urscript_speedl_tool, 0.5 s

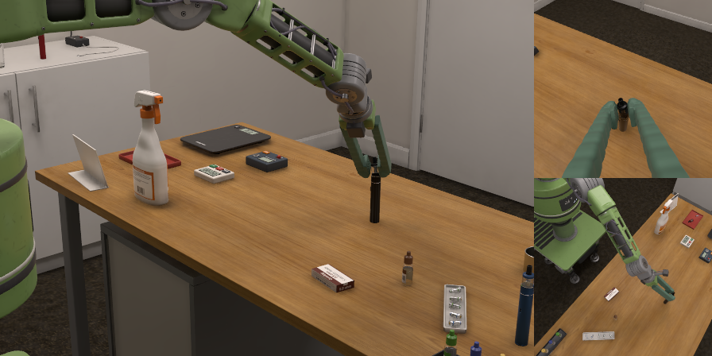R 235 648 1855, 26 76 60, 96 -12 -27, 18. Camera 784, 0 34 94, 100 0 0

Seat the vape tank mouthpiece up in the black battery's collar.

speedl(in_tool([-0.017, 0.007, 0.002, 0.21, 0.46, 0.24]), a=5)
rq_move(255)
